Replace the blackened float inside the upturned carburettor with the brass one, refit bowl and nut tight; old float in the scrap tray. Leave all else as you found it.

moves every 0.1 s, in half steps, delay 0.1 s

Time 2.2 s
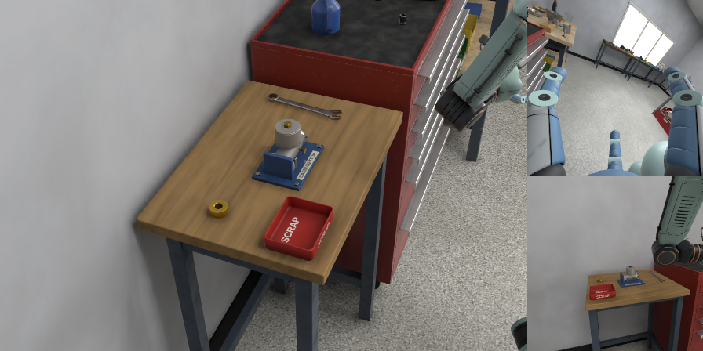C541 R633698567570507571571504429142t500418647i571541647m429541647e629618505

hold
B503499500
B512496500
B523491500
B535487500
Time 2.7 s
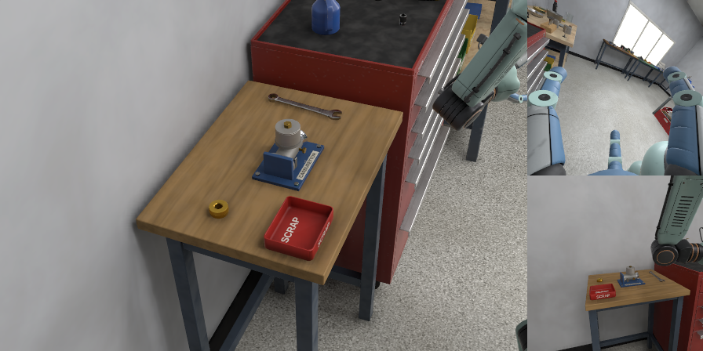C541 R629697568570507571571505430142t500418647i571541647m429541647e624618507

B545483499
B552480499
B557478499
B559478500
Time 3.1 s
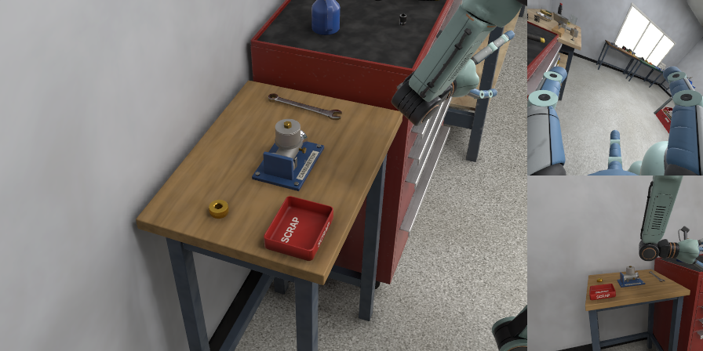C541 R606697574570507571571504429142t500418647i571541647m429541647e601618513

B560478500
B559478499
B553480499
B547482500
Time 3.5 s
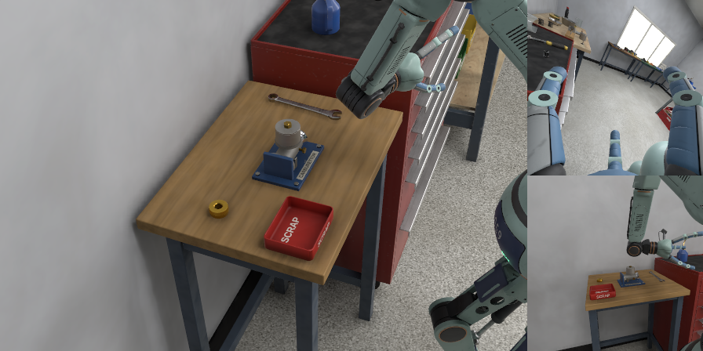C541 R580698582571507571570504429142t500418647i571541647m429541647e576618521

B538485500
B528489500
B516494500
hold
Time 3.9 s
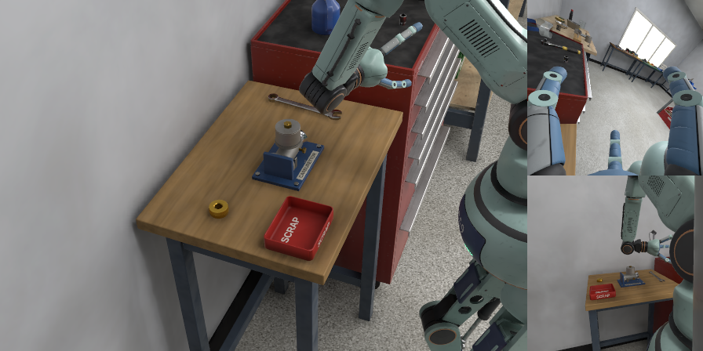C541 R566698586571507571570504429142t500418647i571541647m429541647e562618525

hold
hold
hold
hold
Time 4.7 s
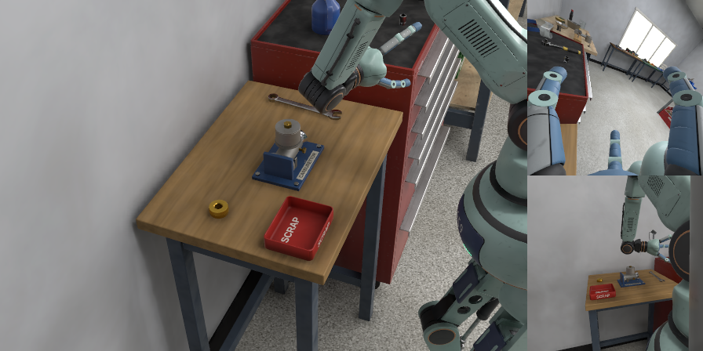C541 R567698586570507571570504429142t500418647i571541647m429541647e562618525

hold
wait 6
R502508495503504512500t500502500i498499500m502499500
R506516489504508524500t500512500i490494500m510494500
R509518485505510533500i490494500m510494500
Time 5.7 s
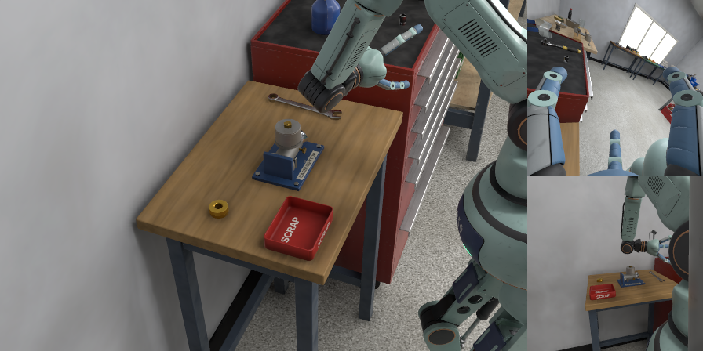C541 R567699584572512569568512427140t500422647i567539647m433539647e563617524

R509520485506512534500t500510499i491495499m509495499
R509522485508514534500t500507499i491495499m509495499
R509522485508514534500t500506500i490495500m510495500
R508520483508516534500t500506500i489494500m511494500
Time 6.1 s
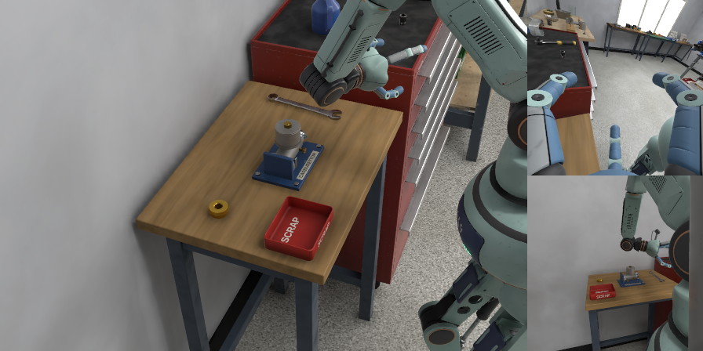C541 R569705581573527563555532423112t500435646i555532646m445532646e566614523

R506520484507518532500t500506500i489494500m511494500
R502520484507518532500t500507500i490494500m510494500
R502520484507518532500t500508500i490494499m510494499
R501520482507520532500t500508500i490494495m510494495
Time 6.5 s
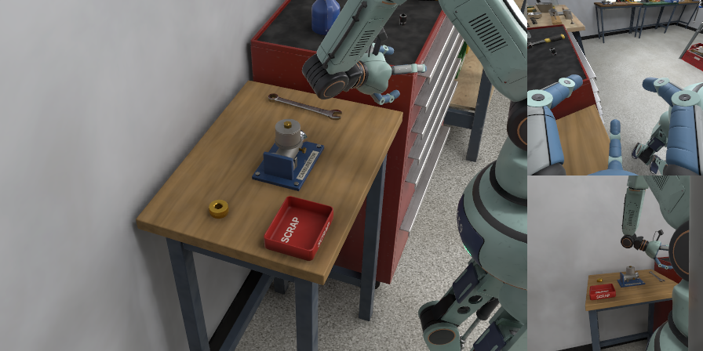C541 R570709577572541555535548419087t500443646i542525646m458525646e569612523

R499518483507520532500t500509500i490494492m510494492
R497516484509520531500t500509500i488493487m512493487
R496516482509522531500t500511497i489494491m511494491
R495516483506522530500t500512492i490494494m510494494
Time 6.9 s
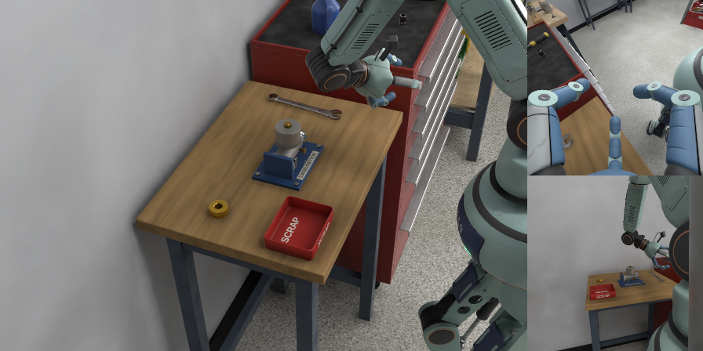C541 R570714573569554548509559420057t500454646i528516634m472516634e573610522

R495516483508522529500t500512489i491495498m509495498
R492516482508522527500t500512489i495497499m505497499
R490514482508522527500t500510494i496497500m504497500
R488512483508524527500t500508497
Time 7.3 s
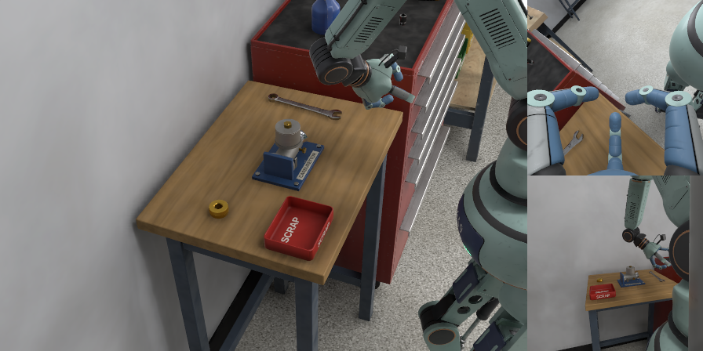C541 R568717569564566540483563424035t500470633i520512633m480512633e576608522

R488512483508526527500t500506499
R487510484508526527500t500505500i499500500m501500500
R487510484508524527500t500504500
R485510485507526525500t500503500
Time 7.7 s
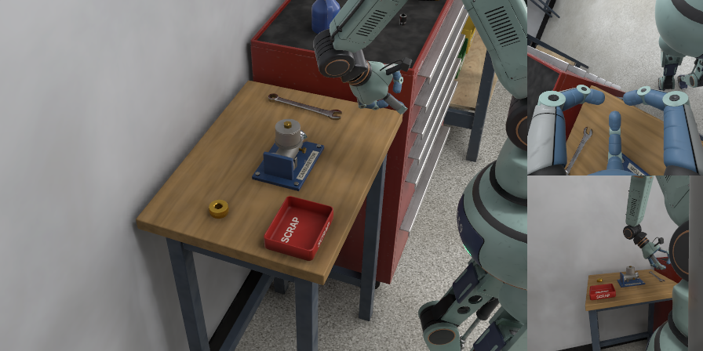C541 R564720565556576533456561434028t500477633i519511633m481511633e579606521

R483508486507526525500
R481506486505526526500
R482506484505528526500
R480504485507528525500
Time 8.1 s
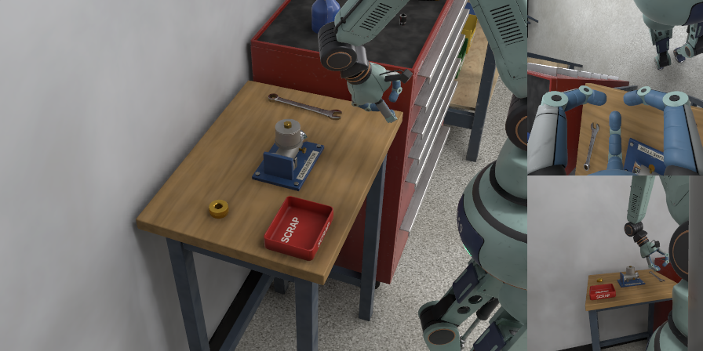C541 R560722562547584526433553448027t500478633i519511633m481511633e582604520

R479504487506528524500
R479504487503528523500
R479502487504530524500
R480500489504530524500
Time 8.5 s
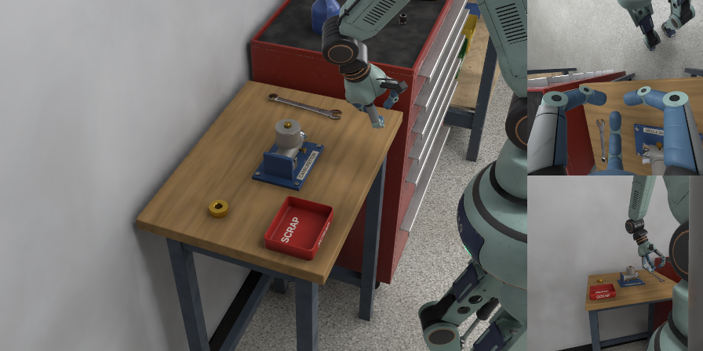C541 R555723559536591521415541467027t500478633i519511633m481511633e585602519

R478498490503530523500
R476498491503528523500
R474498491503528523500
R476496491503530523500
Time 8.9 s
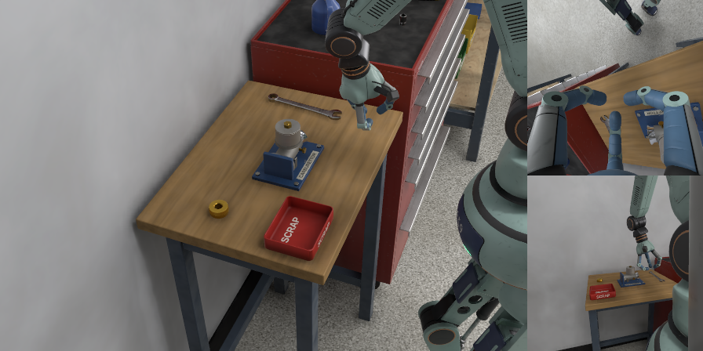C541 R550722556524596517404526488027t500478633i519511633m481511633e588601518

R477494493502530521500
R476494495501530522500
R474494496501530522500
R476492495501530522500
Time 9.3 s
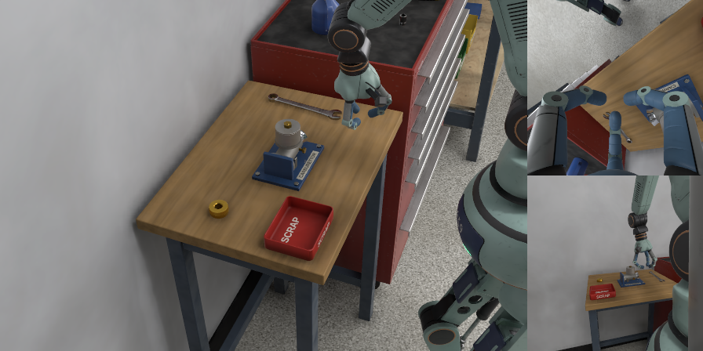C541 R544721555512598514401511511027t500478633i519511633m481511633e591600517

R476490495501532522500
R474488496501532522500
R475488498499532522500
R476488500499530522500
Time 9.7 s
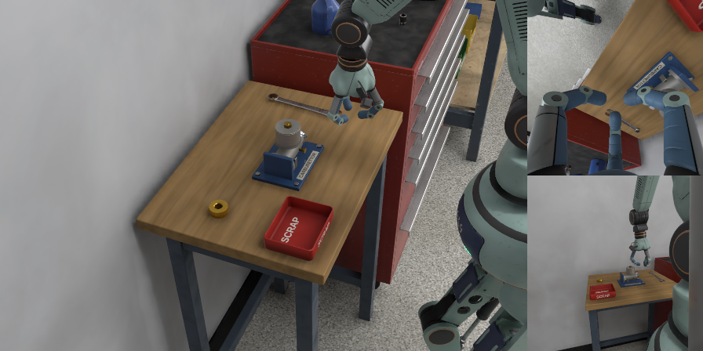C541 R538719554500599513406495534027t500478633i519511633m481511633e595598516

R476486500498530520500
R476484500498530520500
R475484502498532520500
R475482502496532521500
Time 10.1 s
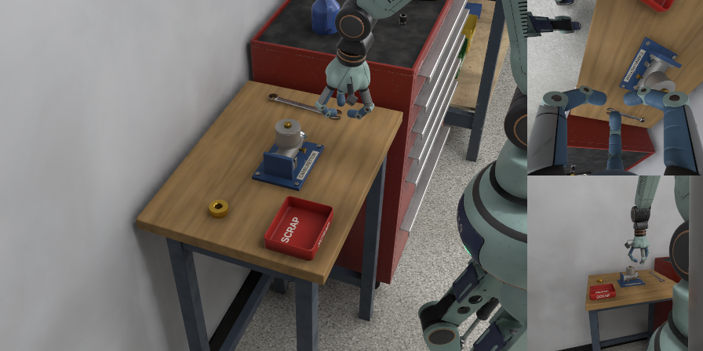C541 R533716554487598513419482556027t500478633i519511633m481511633e598597514

R477482501496530521500
R479482502496530521500
R480482504495530519500
R479478507495532519500
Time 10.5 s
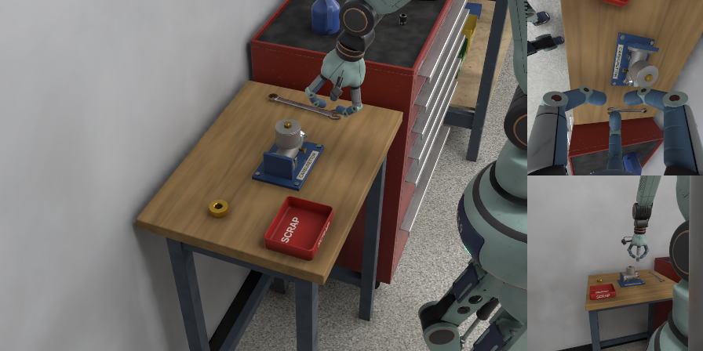C541 R527711555475596514437473573027t500478633i519511633m481511633e601596513

R479478507495532519500
R481478506494530522500
R480478509494530522500
R479478511493532518500
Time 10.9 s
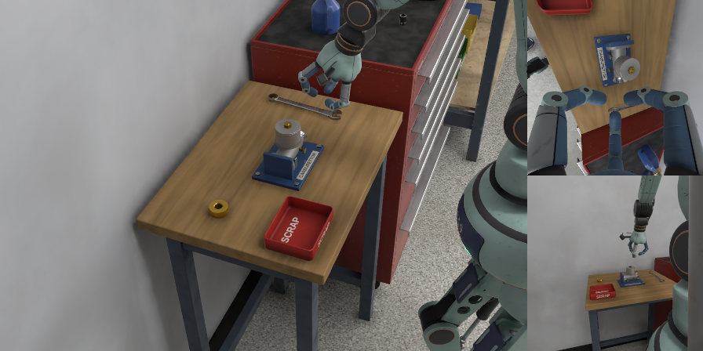C541 R523706557464592518461468586027t500478633i519511633m481511633e604596512

R476478510489532516500
R474482511487532510500
R472488512485532505500
R471496513483530496500
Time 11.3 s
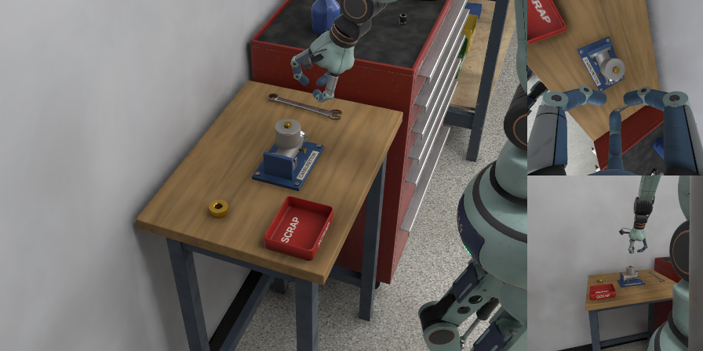C541 R517703559462591518486475596027t500478633i519511633m481511633e602596513

R471502513481526486500
R471510513482522479500
R473516514482518473500
R475518513483516470500
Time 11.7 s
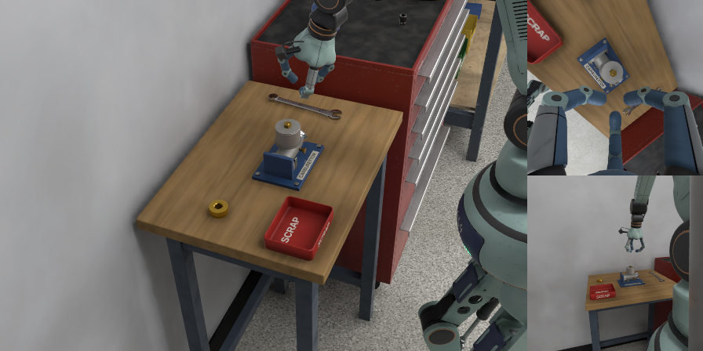C541 R512704562478597510500490599027t500478633i519511633m481511633e590600519

R474518511484516472500
R478516510486514473500
R482514508490510476500
R489508505494506487500
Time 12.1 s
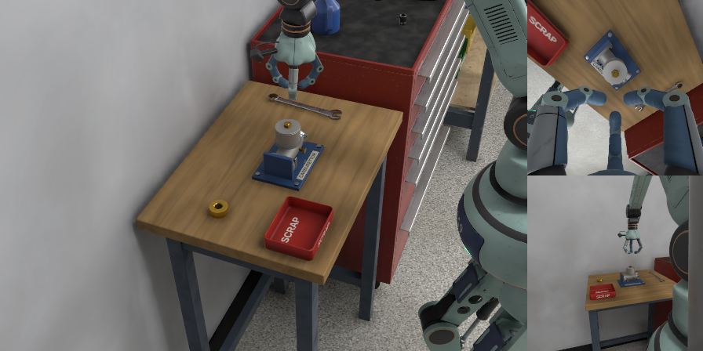C541 R507708564499600501510499600027t500478633i519511633m481511633e577608526

R496504502
hold
R502500499500500500500
hold
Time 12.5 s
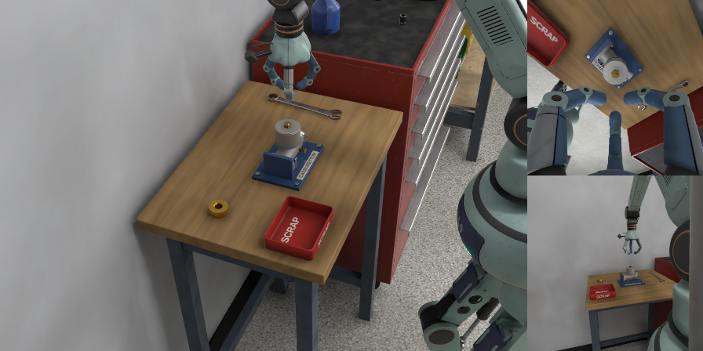C541 R507708564500600500511500599027t500478633i519511633m481511633e576609526

R498502501500502500500
R496516500500508500500
R495532498500514500500
R492550497500522500500
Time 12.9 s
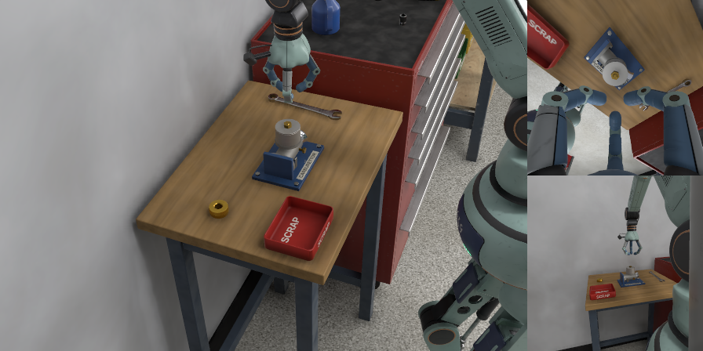C541 R506712564500600500516500599027t500478633i519511633m481511633e574610527

R492560497500528500500
R492560497500528500500
R492554497501524502500
R494544496501518502500
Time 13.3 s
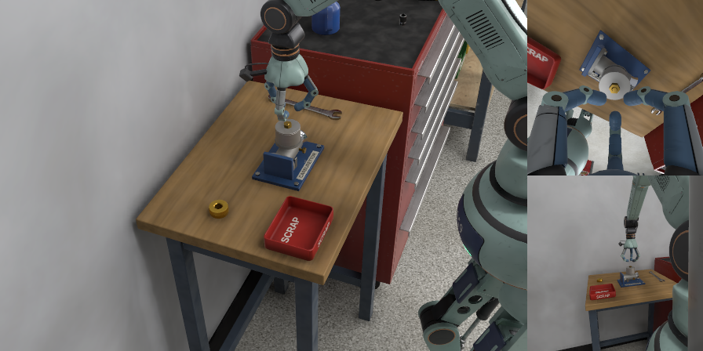C541 R504725563500600500536500593027t500478633i519511633m481511633e568614529

R497532499500510500500
R500528500500504500500
R500524500
R500516500
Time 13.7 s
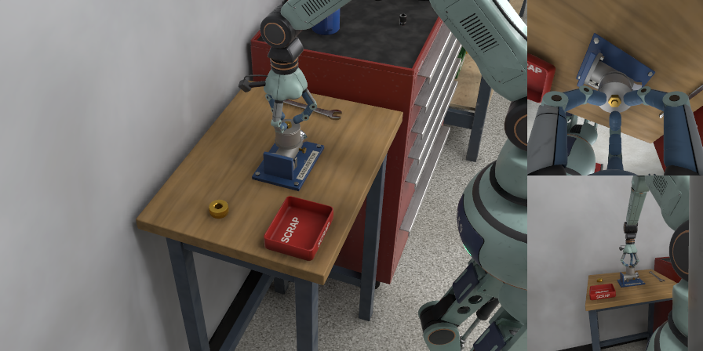C541 R504731563500600500540500592027t500478633i519511633m481511633e565617531

hold
R500500500
Rt500505500i495497500m505497500
hold
hold
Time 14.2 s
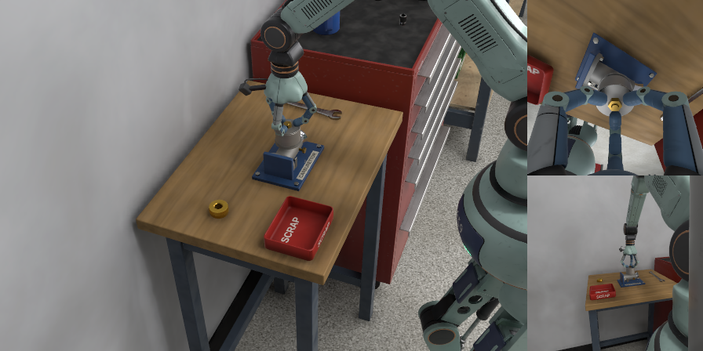C541 R504732563500600500540500592020t500482633i515509633m484509633e565617531

Rt500504500i495497500m505497500
Rt500504500i495497500m501499500
Rt500504500
Rt500502498i495497497m505497497
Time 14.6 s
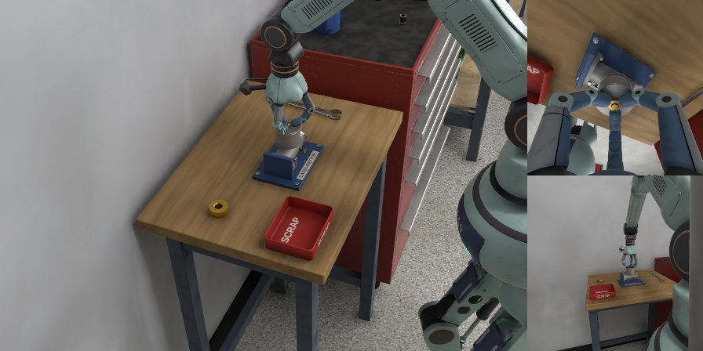C541 R504732563500600500540500592014t500485633i512507634m486508634e565617531

Rt500508493i487492489m515492489
Rt500512490i483490484m520489484
Rt500511492m518490485
Ri483491486m517490486
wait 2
R500498500500488500500
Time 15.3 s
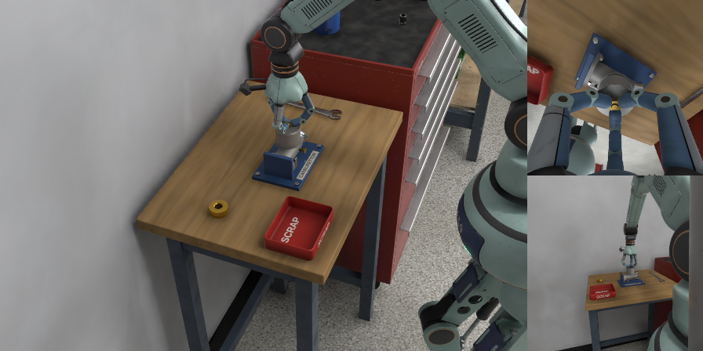C541 R504732563500600500540500592012t500486632i511507633m488507633e565617531

R500498500500472500500
R500498500500452500500
R500498500500434500500t500511492i482490485m518490485
R500498500500416500500
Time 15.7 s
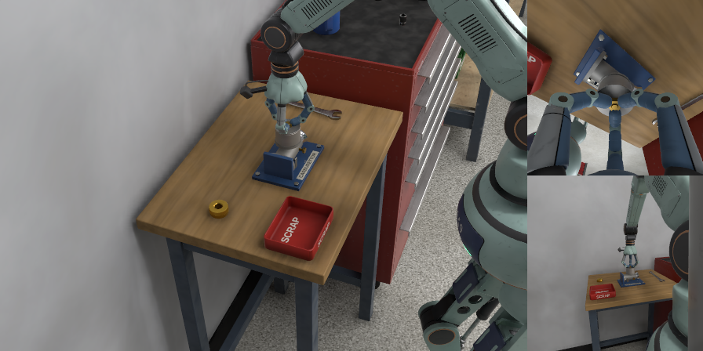C541 R504732563500600500514500599011t500486632i511507633m488507633e565617531

R500498500498404501500t500513490i480489482m521488482
R500498500498398501500t500515489i478488479m522487480
R500498500500396500500t500516488i477488478m523487478
R498498501500398500500
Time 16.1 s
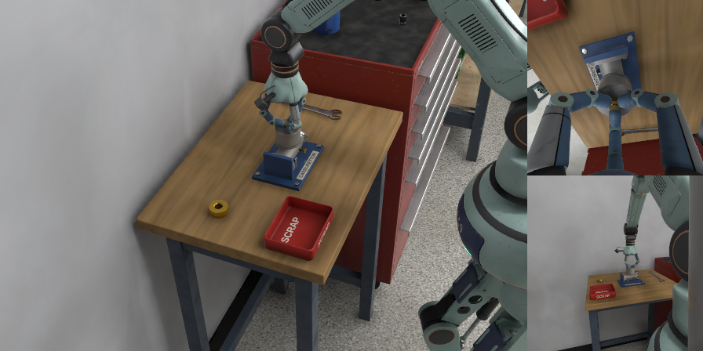C541 R504732563500600500445500583011t500486632i511506633m488507633e565617531

R498498501500398500500
R498498501500398500500
R498498501500398500500
R498498501498398501500
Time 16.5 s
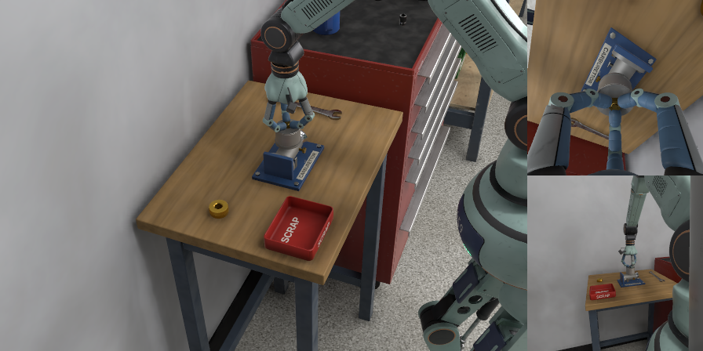C541 R504732563500600500402500521011t500486632i511506633m488507632e565617531

R498498501498398501500
R498498501500400500500
R498498501501398502500
R498498501500396500500
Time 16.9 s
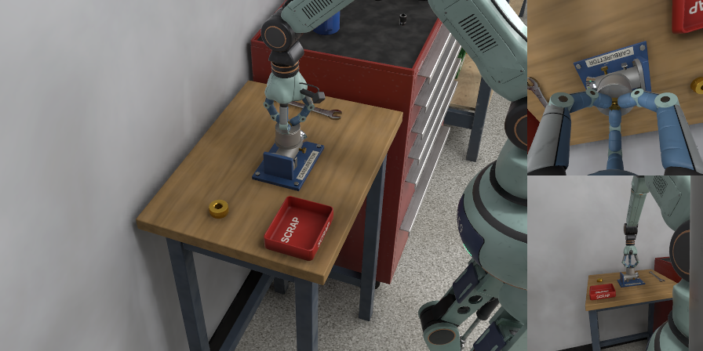C541 R504732563500600500415500448011t500486632i511506633m488507632e565617531

R496498502500396500500
R496498502498396501500
R496498502498398501500
R496498502500398500500
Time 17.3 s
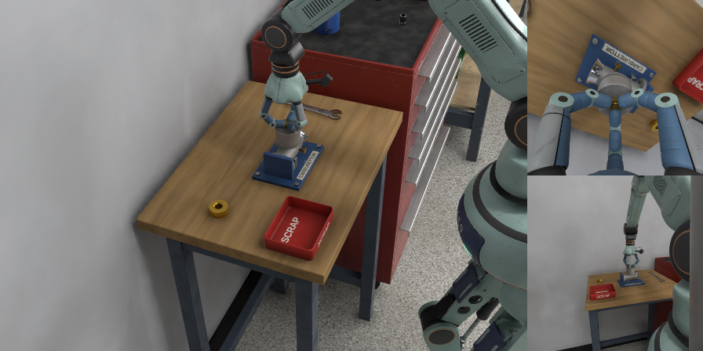C541 R504732563500600500476500403011t500486632i511507633m488507633e565617531

R496498500500396500500
R496498500500398500500
R497498499499400503500t500512492i481490484m518490485
R497498499499422503500t500504498i493496496m507496496
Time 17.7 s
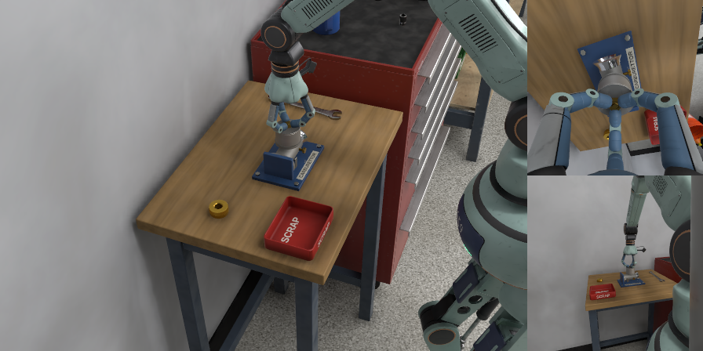C541 R504732563500600500551500414011t500486632i512507633m488507633e565617531

R497498499500444500500t500499500i501500500m499500500
R497500499500468500500t500497500i503502500m497502500
Rt500495500i504502500m496503500
Rt500493500i505503499m495503500
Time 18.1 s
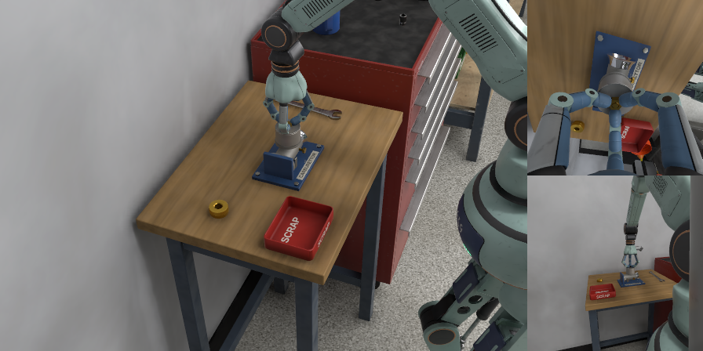C541 R504731563500600500578500437016t500484632i514508633m486508633e565617531

Rt500496500i505503499
Ri502501499
R500500500500512500500
R500500500500526500500
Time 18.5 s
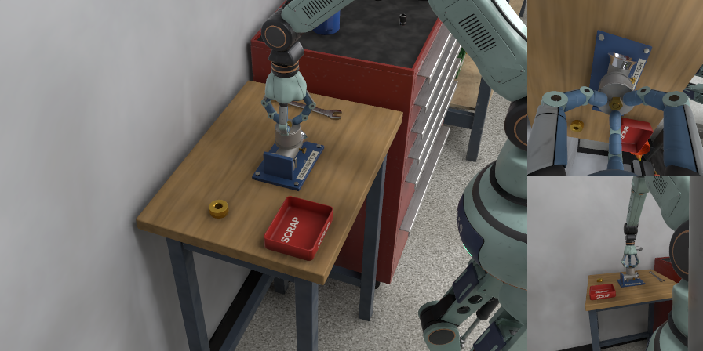C541 R504731563500600500577500436026t500479632i518511632m482511633e565617531

R500500500502546499500
R500500500502566499500
R500500500500584500500
R500500500500596500500
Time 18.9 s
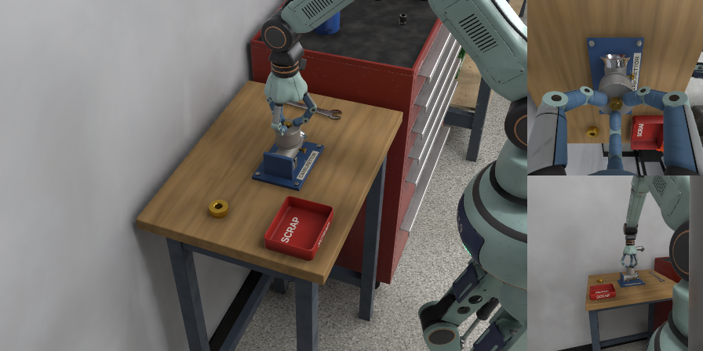C541 R504731563500600500546501411026t500479632i518510632m482511633e565617530

R500500500500604500500
R500500500500604500500
R500500500500604500500
R500500500500604500500
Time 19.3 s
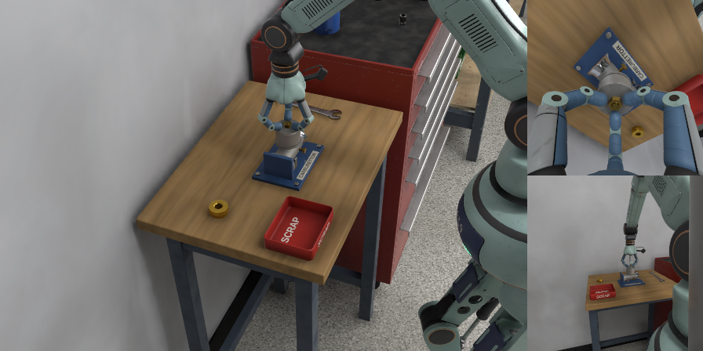C541 R504732563500600500471500404026t500479632i518510632m482511633e565617530

R500500500500606500500
R500500500500604500500
R500500500500604500500
R500500500500604500500
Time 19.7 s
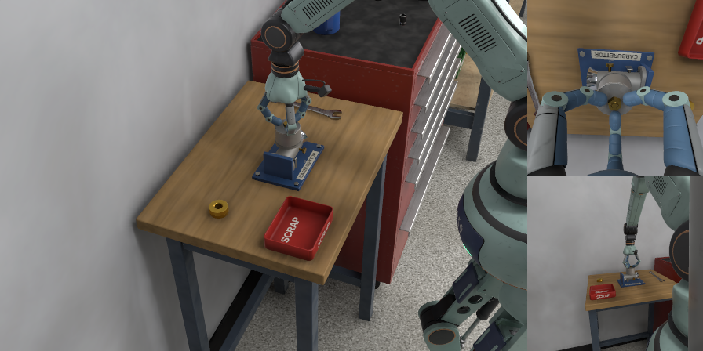C541 R504732563500600500412500453026t500479632i518510632m482511633e565617531

R500500500500602500500
R500500500500606500500
R500500500500604500500
R500500500500606500500
